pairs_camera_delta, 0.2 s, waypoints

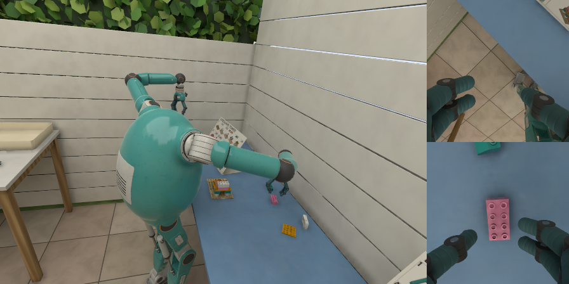R 358 285 1260, -9 90 43, 99 13 -7, 44, tips 0 -31 145, 12 30 147, -12 30 147. L -244 -210 1563, -10 90 42, 83 31 -47, 50, tips 0 34 145, 12 -33 146, -12 -33 146. Base. Camera 827, 9 -90 -42

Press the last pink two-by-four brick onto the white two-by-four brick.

R: position x=-1 y=+17 z=+9 grip=+1 thumb thumb_x=+0 thumb_y=+0 thumb_z=+0 index index_x=+0 index_y=+0 index_z=+0 middle middle_x=+0 middle_y=+0 middle_z=+0 | L: position x=+0 y=+0 z=+0 grip=+1 thumb thumb_x=+0 thumb_y=+0 thumb_z=+0 index index_x=+0 index_y=+0 index_z=+0 middle middle_x=+0 middle_y=+0 middle_z=+0
